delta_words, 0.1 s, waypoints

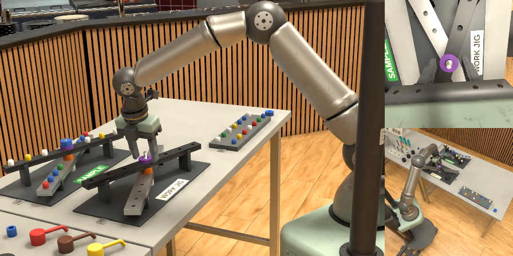R -149 530 1311, 11 97 22, 89 0 -45, 50. Base. Camera 1422, -1 33 94, 100 4 0

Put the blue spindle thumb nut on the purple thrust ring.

R right 9 up 26 away 13 tipaway 0 B500500500
